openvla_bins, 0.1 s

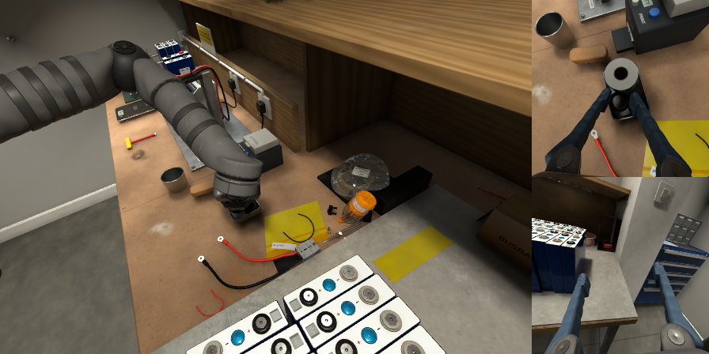R 19 571 -105, 97 -16 19, 23 27 -93, 124. L -80 65 718, -12 28 95, 99 -3 13, 36. Camera 1359, -13 -73 -67

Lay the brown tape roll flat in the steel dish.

128 128 128 128 128 128 255 127 129 128 129 133 122 58
